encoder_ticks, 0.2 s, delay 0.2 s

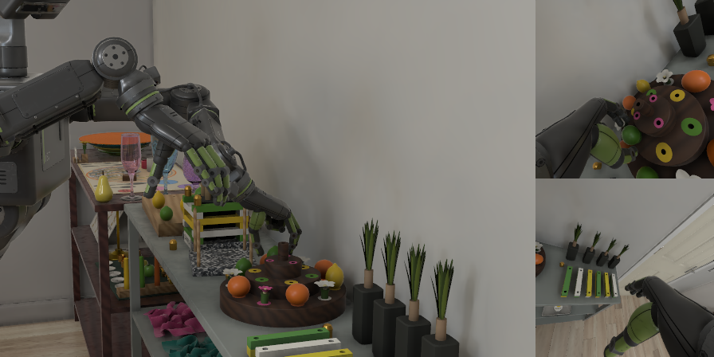R joints 78 86 -52 109 -103 85 -147, 433 -453 318, 0 0 -100, 98 -22 0, 96, tips 15 -12 123, 21 106 124, 4 106 125, -13 107 122, -28 104 102. L joints 90 8 -108 84 49 -78 93, 563 -4 102, 7 13 -99, -99 -12 -8, 45, tips 15 -17 124, 24 -77 126, 6 -76 125, -10 -41 59, -22 -41 53. Torso joints 424. Base. Camera 584 -1655 580, -2 98 -19, 100 2 1
2941,3032,1457,3292,879,3010,380,96,15,-12,123,21,106,124,4,106,125,-13,107,122,-28,104,102,3076,2134,820,3007,2602,1164,3105,45,15,-17,124,24,-77,126,6,-76,125,-10,-41,59,-22,-41,53,424,0,0,2048

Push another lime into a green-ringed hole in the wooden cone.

2939,3034,1455,3294,879,3007,381,96,15,-12,123,21,106,124,4,106,125,-13,107,122,-28,104,102,3126,2160,855,3044,2644,1125,3070,44,15,-18,124,24,-76,126,7,-76,125,-10,-40,64,-21,-40,58,426,0,0,2048
